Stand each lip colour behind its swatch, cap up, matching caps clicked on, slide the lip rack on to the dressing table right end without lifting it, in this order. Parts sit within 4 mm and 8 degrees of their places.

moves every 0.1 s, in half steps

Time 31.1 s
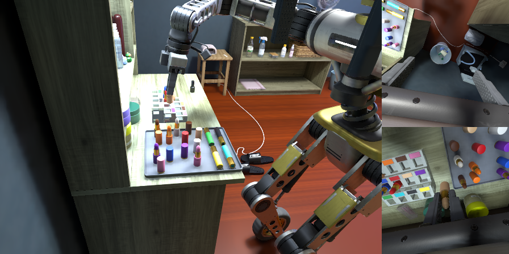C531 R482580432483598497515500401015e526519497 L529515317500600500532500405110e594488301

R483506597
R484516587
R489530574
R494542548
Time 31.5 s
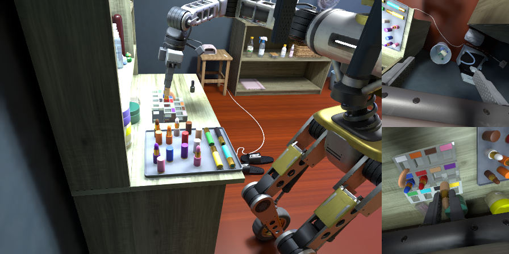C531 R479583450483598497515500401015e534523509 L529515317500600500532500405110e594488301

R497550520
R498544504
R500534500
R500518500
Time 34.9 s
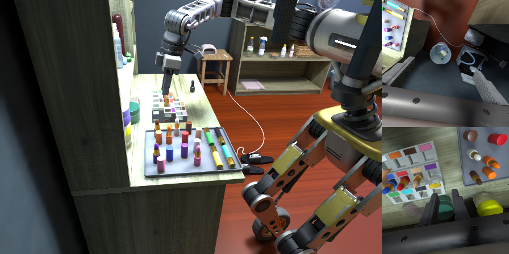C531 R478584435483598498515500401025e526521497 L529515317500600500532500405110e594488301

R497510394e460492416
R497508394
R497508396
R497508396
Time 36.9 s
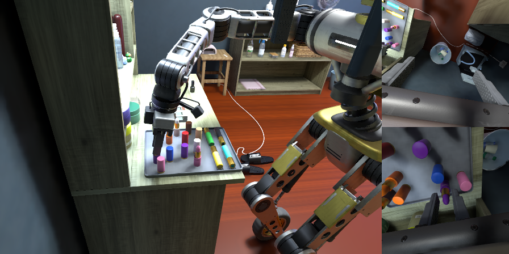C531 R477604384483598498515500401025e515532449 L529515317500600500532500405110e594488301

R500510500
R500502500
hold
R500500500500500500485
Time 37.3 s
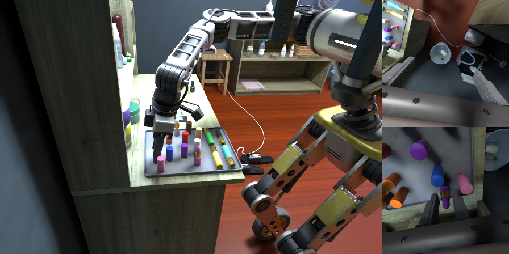C531 R477605384482598497515500401025e515532449 L529515317500600500532500405110e594488301

hold
hold
hold
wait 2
R500474500
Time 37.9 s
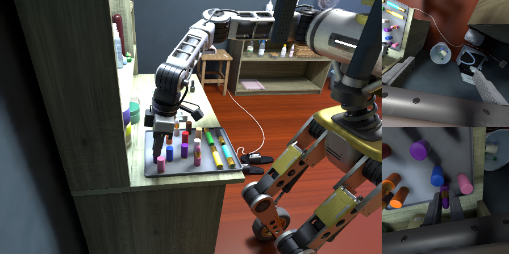C531 R477605384483598498515500401015e515532449 L529515317500600500532500405110e594488301

R500446500
R500424500
R500412504e502450510
R501414524e503448530
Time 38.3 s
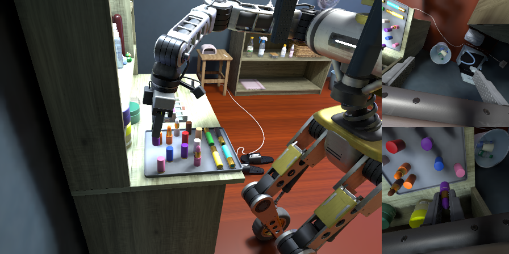C531 R477590384482598497515500401015e515524451 L529515317500600500532500405110e594488301

R504428548
R504460576
R505486596
R507500606
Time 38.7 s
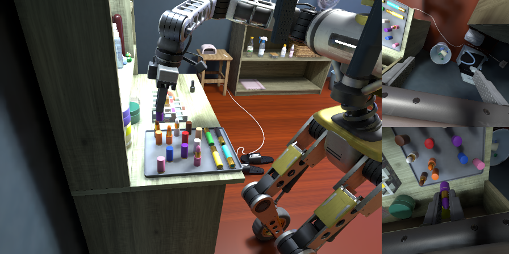C531 R478580400482598497515500401015e516518467 L529515317500600500532500405110e594488301

R507502606
R505500604
R505500604
R507502606
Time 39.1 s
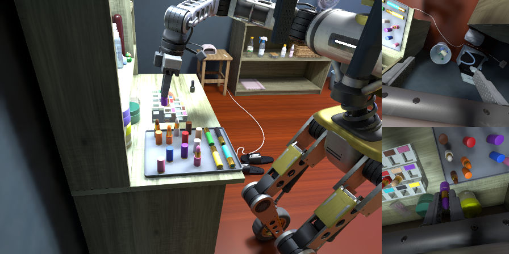C531 R479580426482598497515500401015e522519489 L529515317500600500532500405110e594488301

R507504602e542504580
R504518588e539510566
R503536568e530516547
R502550540
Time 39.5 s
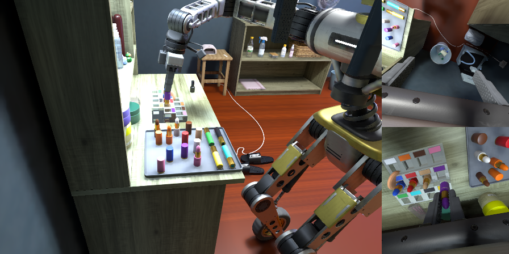C531 R480584443483598497515500401015e530521504 L529515317500600500532500405110e594488301

R501550514
R500546502
R498536500
R500520500
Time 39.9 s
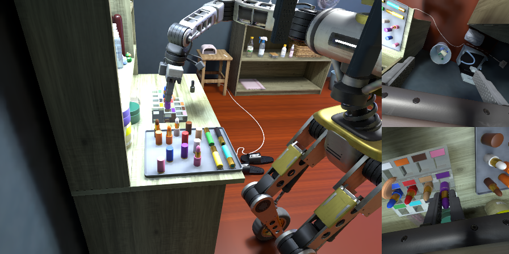C531 R480594445483598498515500401015e530525504 L529515317500600500532500405110e594488301

R500506498
hold
hold
R500500500
R500504500
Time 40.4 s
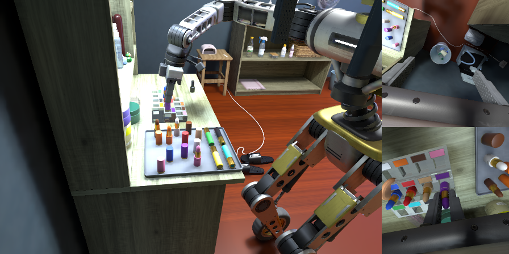C531 R480595445483598497515500401015e530525504 L529515317500600500532500405110e594488301

R500508500
R500512500
R500512500
R500510500
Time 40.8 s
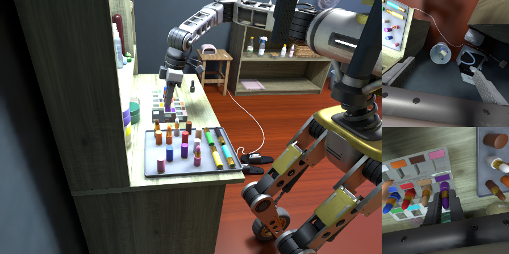C531 R480597445483598497515500401015e530526504 L529515317500600500532500405110e594488301

R500510500
R502512500
R502512500
R500512500
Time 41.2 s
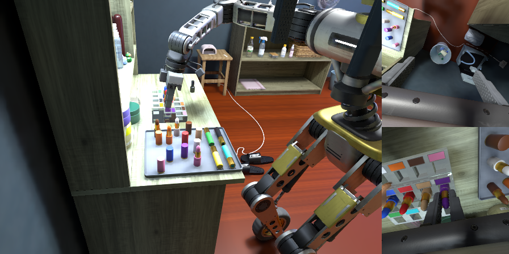C531 R480600445483598497515500401015e529527504 L529515317500600500532500405110e594488301

R498512500
R500508500
hold
hold
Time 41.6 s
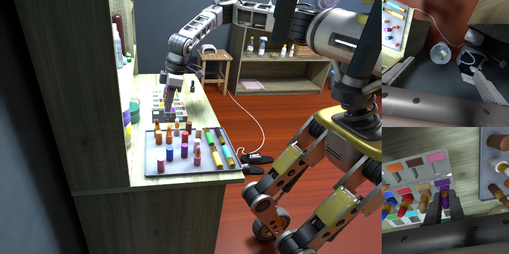C531 R480601445482598497515500401015e529527503 L529515317500600500532500405110e594488301

hold
R500500500500500500510
hold
hold
hold
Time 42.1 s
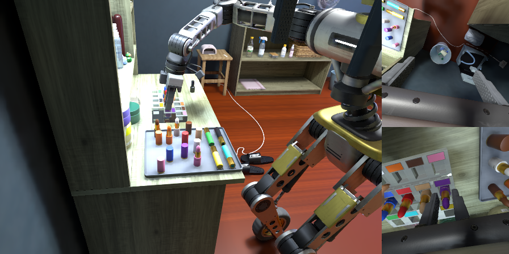C531 R480601445482598497515500401025e529527503 L529515317500600500532500405110e594488301

R500496500
R500478500
R500454500
R500434496
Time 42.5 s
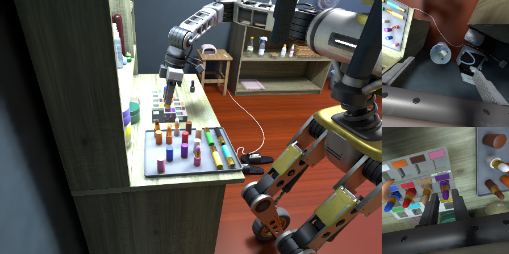C531 R480594445482598497515500401025e530526504 L529515317500600500532500405110e594488301

R505428486
R514450459e487474477
R523478431
R530502417
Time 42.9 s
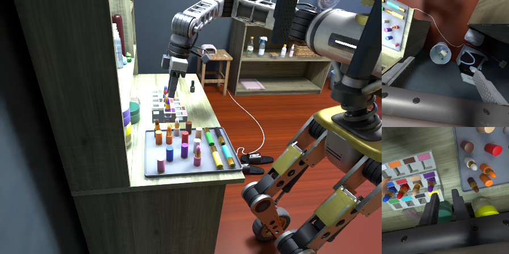C531 R483585436482598497515500401025e528521500 L529515317500600500532500405110e594488301

R530516415
R525530427
R519538445
R509536470
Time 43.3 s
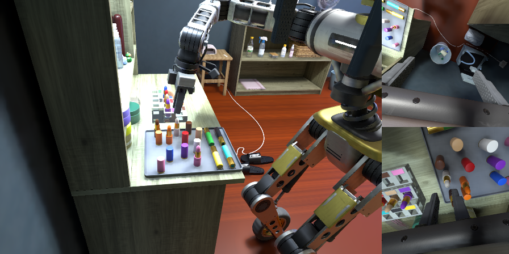C531 R489591420482598498515500401025e521522489 L529515317500600500532500405110e594488301

R505528488
R502516498
hold
hold
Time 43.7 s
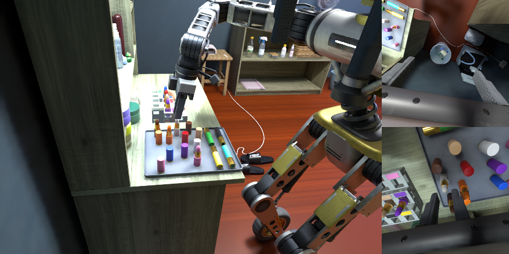C531 R489595419482598498515500401025e520524487 L529515317500600500532500405110e594488301

R500504500
R500522500
R498542500
R498544500e496514494
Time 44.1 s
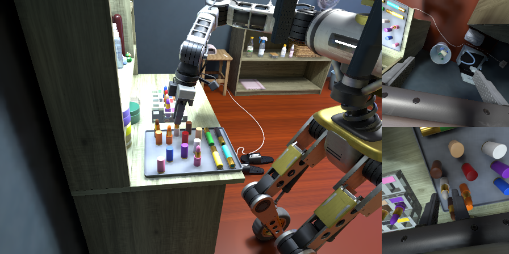C531 R489601419483598498515500401025e520526487 L529515317500600500532500405110e594488301

R500536500e496508492
R500522500
R500510500
hold
